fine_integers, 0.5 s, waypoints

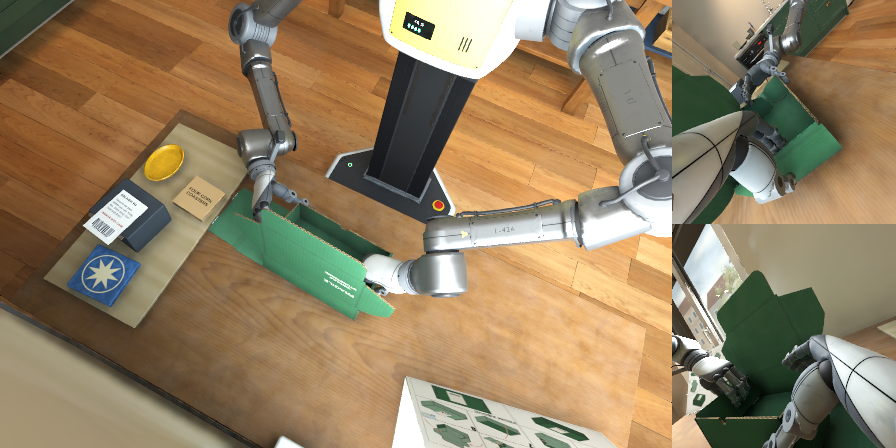R 535 -108 76, 15 94 -30, 96 -6 29, 104, tips 8 -14 130, 24 107 136, 8 106 135, -4 110 129. L 579 102 50, 11 -1 -99, 7 100 0, 26, tips 16 -32 133, 25 -75 135, 6 -74 135, -11 -72 132. Base. Camera 951 109 989, -45 -14 -88, -45 89 9
53493,-10785,7581,-13883,-16171,-13277,10370,832,-1440,13005,2449,10669,13584,842,10649,13523,-435,10952,12908,57872,10172,5014,1009,30268,-54,2583,1573,-3244,13253,2506,-7453,13520,638,-7442,13478,-1121,-7153,13158,0,0,0

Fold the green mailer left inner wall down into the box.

53449,-10847,6697,-14031,-15734,-12908,10340,834,-1353,13033,2439,10627,13611,694,10538,13530,-1118,10239,13096,58043,10402,2973,1047,30546,-13,2112,1480,-3448,13264,2419,-6963,13429,636,-7226,13475,-1122,-6976,13136,0,0,0
